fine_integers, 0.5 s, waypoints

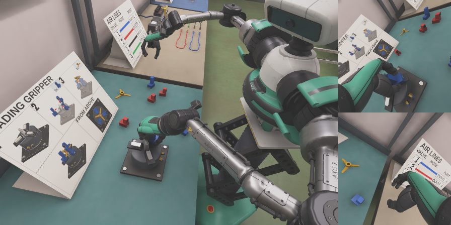R 511 -369 141, 1 0 -100, 94 -35 1, 41, tips 15 19 124, 24 75 125, 6 75 125, -10 40 66, -21 39 60. L 467 144 94, 2 2 -100, -79 62 -1, 21, tips 16 -28 124, 24 -64 125, 6 -64 125, -10 -43 56, -22 -42 51. Base. Camera 461 548 634, -7 -71 -70, -99 0 10
51115,-36872,14136,25753,17924,176,4070,1506,1921,12437,2368,7477,12520,642,7504,12523,-978,4020,6617,-2093,3947,5953,46659,14369,9449,-13590,27995,64,2086,1608,-2850,12419,2420,-6422,12525,630,-6449,12540,-1002,-4326,5594,-2209,-4220,5069,0,0,0

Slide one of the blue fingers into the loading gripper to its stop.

50202,-31066,9008,27119,15753,181,4090,1520,1886,12435,2366,7481,12517,635,7435,12536,-982,4021,6627,-2146,3951,5945,46730,14616,11356,-13624,27983,111,3029,1633,-2297,12429,2466,-7054,12545,657,-7094,12580,-1007,-4287,5692,-2174,-4221,5059,19,10,7
